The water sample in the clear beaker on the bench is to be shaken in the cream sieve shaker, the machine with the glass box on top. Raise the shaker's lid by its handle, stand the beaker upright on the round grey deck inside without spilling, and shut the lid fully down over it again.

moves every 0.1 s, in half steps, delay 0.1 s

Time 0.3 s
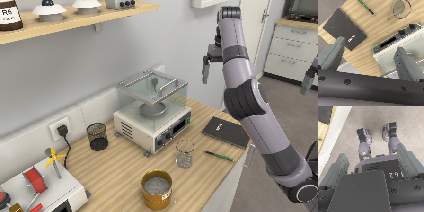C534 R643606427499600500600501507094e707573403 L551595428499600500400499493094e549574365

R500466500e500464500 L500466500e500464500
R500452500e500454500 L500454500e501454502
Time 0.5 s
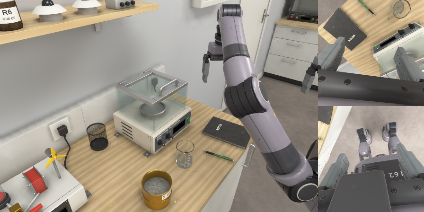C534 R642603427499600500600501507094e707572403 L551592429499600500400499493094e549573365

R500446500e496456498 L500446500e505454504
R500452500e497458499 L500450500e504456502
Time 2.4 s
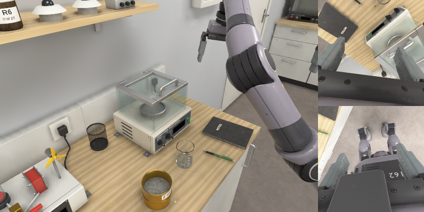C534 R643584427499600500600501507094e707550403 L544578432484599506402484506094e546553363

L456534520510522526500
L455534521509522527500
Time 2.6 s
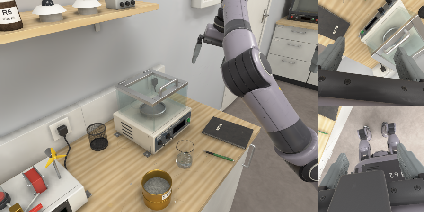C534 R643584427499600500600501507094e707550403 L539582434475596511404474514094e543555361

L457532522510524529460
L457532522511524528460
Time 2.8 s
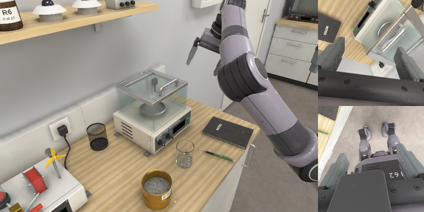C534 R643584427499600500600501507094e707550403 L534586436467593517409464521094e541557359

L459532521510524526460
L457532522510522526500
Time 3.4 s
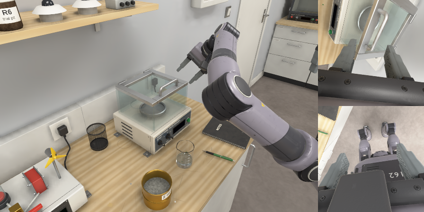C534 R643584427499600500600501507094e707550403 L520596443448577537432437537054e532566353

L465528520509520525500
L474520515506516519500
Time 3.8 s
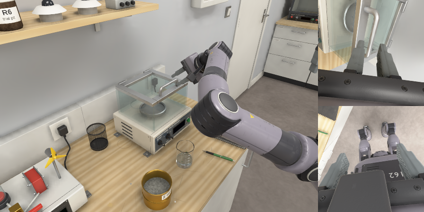C534 R642584427499600500600501507094e707550403 L513602447442565550450424541026e527574350

hold
L500500500500500500500
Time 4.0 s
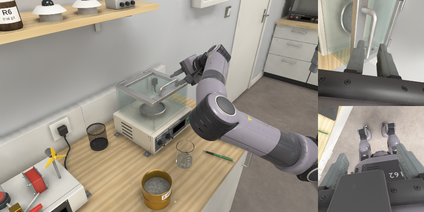C534 R643584427499600500600501507094e707550403 L512603447442563551453422542026e526576350

hold
L498500501
L493506508
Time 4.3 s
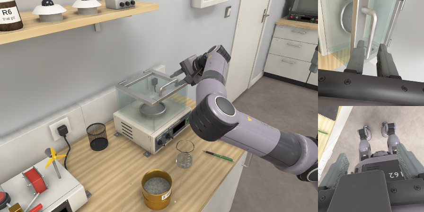C534 R643584427499600500600501507094e707550403 L512603447442563551453422542026e526576350

L488512516
L482520524
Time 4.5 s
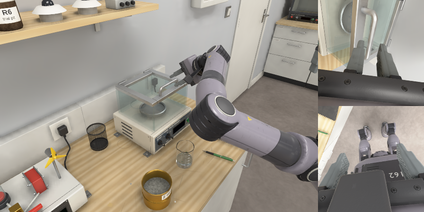C534 R643584427499600500600501507094e707550403 L511603448442563551453422542026e526576351

L476526527
L475528528
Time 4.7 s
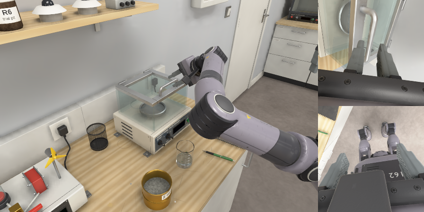C534 R643584427499600500600501507094e707550403 L509606451442563551453422542026e526576353

L474526524
L480520518
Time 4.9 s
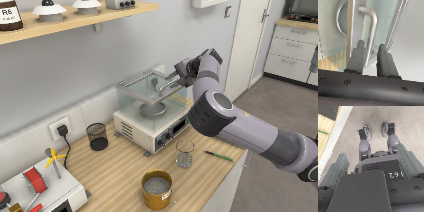C534 R643584427499600500600501507094e707550403 L507608453442563551452423542026e526576354

L485516511500500500482
L494510506
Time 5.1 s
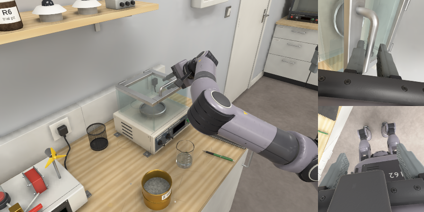C534 R643584427499600500600501507094e707550403 L505610455442563551452422542026e526577356

L500506500
hold
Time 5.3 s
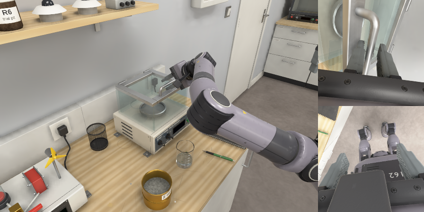C534 R643584427499600500600501507094e707550403 L504611456442563551453422542025e526577356

hold
hold
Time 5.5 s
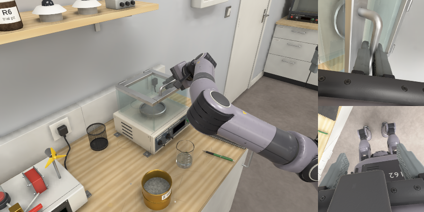C534 R643584427499600500600501507094e707550403 L504612456442563551453423542012e526577356

L498498501502500499496
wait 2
L498488504
L494476506
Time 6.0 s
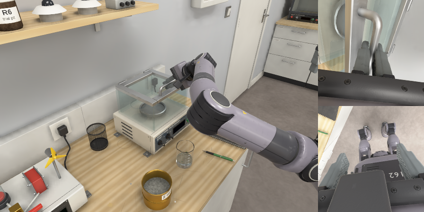C534 R643584427499600500600501507094e707550403 L505612456442563551453423543012e526577356

L490454510
L483438514503498501500
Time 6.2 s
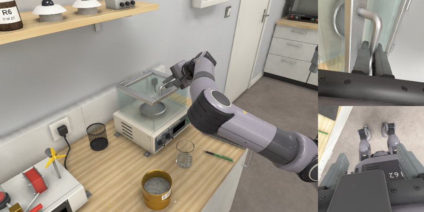C534 R643584427499600500600501507094e707550403 L504610456443564551453423543012e526576356

L477430520
L472430523
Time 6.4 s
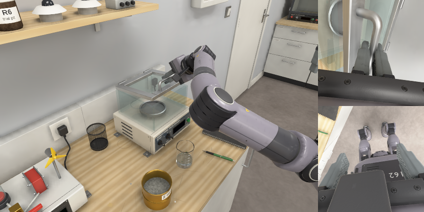C534 R643584427499600500600501507094e707550403 L503604457443564551453423543012e527574357

L467430528
L464434530
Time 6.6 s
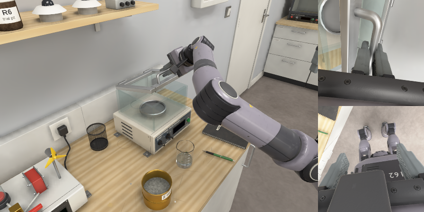C534 R643584427499600500600501507094e707550403 L501597459443564551453423543012e529571359

L460438534
L456442536
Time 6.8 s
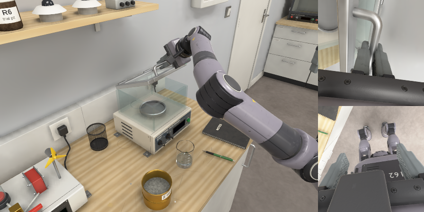C534 R643584427499600500600501507094e707550403 L498590462443564551453423543012e532568363

L455448537503496501504
L453452538
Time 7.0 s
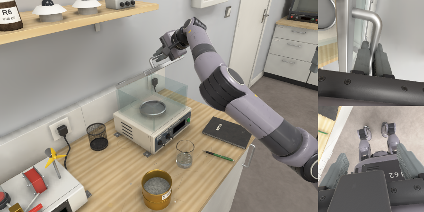C534 R643584427499600500600501507094e707550403 L493583466443564551453423543012e536566371

L453460538
L455466535
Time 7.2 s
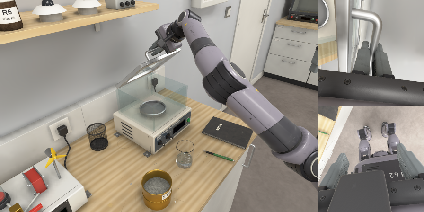C534 R643584427499600500600501507094e707550403 L490579469443564551453423543012e537566374

L461474529
L465480524
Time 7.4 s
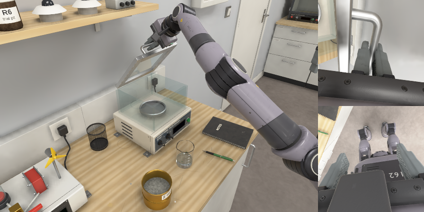C534 R643584427499600500600501507094e707550403 L486575473443564551453423543012e540566381

L473486518
L481492511
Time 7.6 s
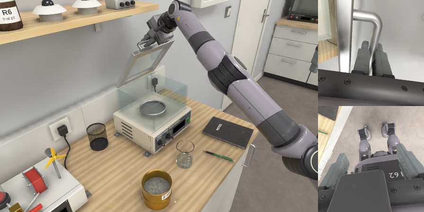C534 R643584427499600500600501507094e707550403 L483573476443564552453423543012e543568388

hold
hold
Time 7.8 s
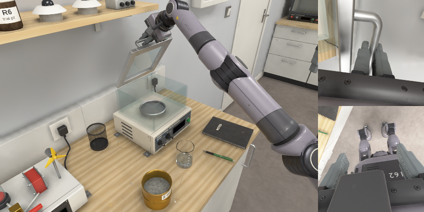C534 R643584427499600500600501507094e707550403 L481573477443564552453423543012e546570393

hold
L497500499503496501510
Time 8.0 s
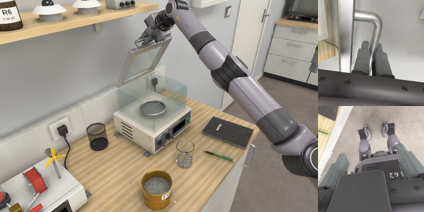C534 R643584427499600500600501507094e707550403 L481572477443563552453423543012e546570394

L500498500503498501505
L500498500502498499500
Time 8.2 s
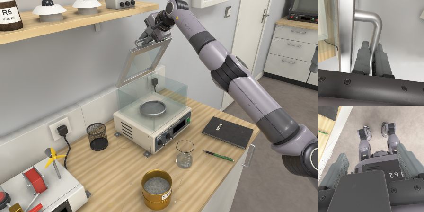C534 R643584427499600500600501507094e707550403 L481572477442563552453422542012e546570393

hold
hold
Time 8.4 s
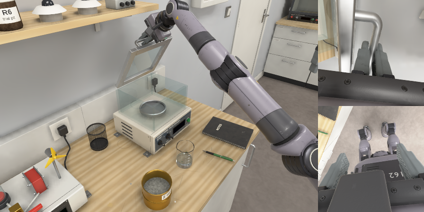C534 R643584427499600500600501507094e707550403 L481572477442563552453422542022e546570393

hold
hold
hold
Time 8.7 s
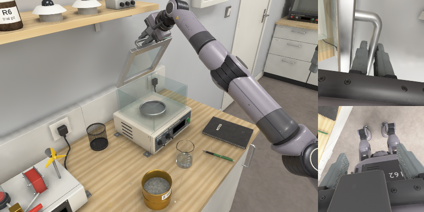C534 R643584427499600500600501507094e707550403 L481572477442563552453422541017e546570393

L507496496
L513488490
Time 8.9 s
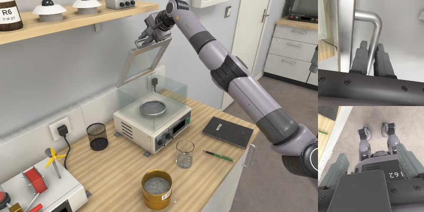C534 R643584427499600500600501507094e707550403 L481572477442563552453422541017e546570393

L522470478
L535456469
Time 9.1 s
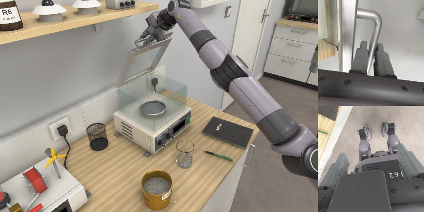C534 R642584427499600500600501507094e707550403 L484569475442563552453422541017e545567389

L547454457497502499500
L554464449494502501540
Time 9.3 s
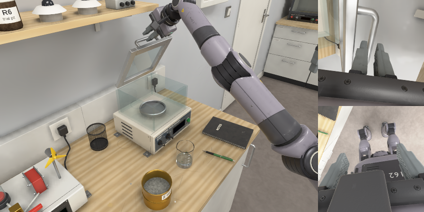C534 R643584427499600500600501507094e707550403 L487565472442563552453422542017e545565386

L557494442486504503540
L555528439479508503540
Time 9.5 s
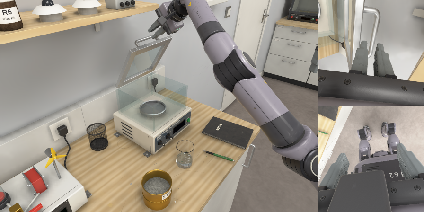C534 R643584427499600500600501507094e707550403 L493562466442564550454423544017e544561379

L546562439474510503540
L539584443471510505540
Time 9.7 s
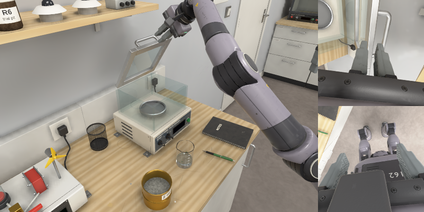C534 R643584427499600500600501507094e707550403 L500568458442568546457427554043e540560367

L534596446468510504540
L532598447468512504537
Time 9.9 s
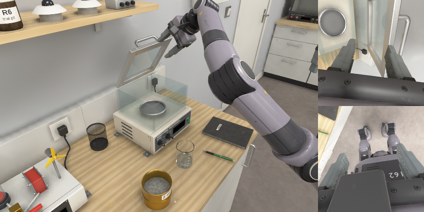C534 R643584427499600500600501507094e707550403 L503575454442570541460431561071e538561364

L531600445468512504500
L531598445466512505500e480518470
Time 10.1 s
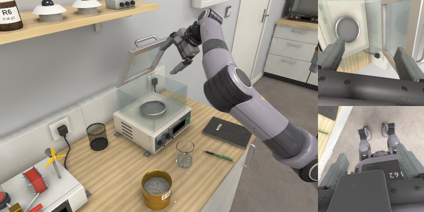C534 R643584427499600500600501507094e707550403 L506586448442573536464438570094e535564360

L533596445466512505500
L533596445468510504500
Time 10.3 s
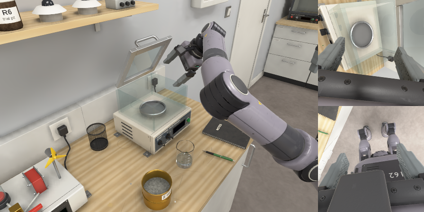C534 R642584427499600500600501507094e707550403 L509596442442576529469446578094e533566356

L531596445468510504500
L529596446468512504500
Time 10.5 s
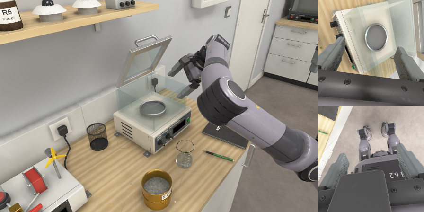C534 R643584427499600500600501507094e707550403 L513609435441578521474457587094e530569353

L531594445468512504500
L530594444468510504500
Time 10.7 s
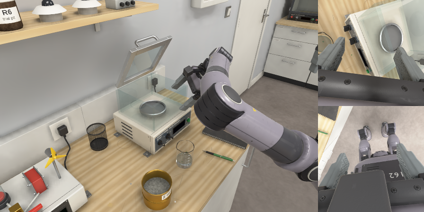C534 R643584427499600500600501507094e707550403 L516617430441579516478465591094e529571352

L530594444469510506500
L531594445469510506500
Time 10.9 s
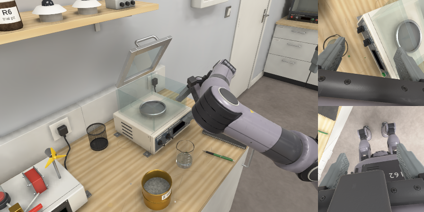C534 R643584427499600500600501507094e707550403 L519626424440579509481475595094e528572352

L529590446468510504500
L527582450472510504500
